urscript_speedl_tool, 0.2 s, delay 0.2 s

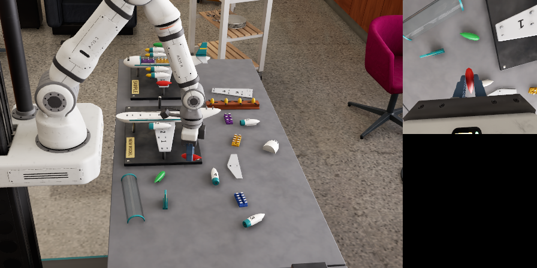R 11 948 1297, 0 100 0, 12 0 99, 18. Base. Camera 1073, 3 55 83, 100 -5 0

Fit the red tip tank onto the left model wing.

speedl(in_tool([0.157, 0.155, 0.029, 0.01, 0.01, -0.45]), a=5)
rq_move(255)
set_base([0.000, 0.000, 0.00])
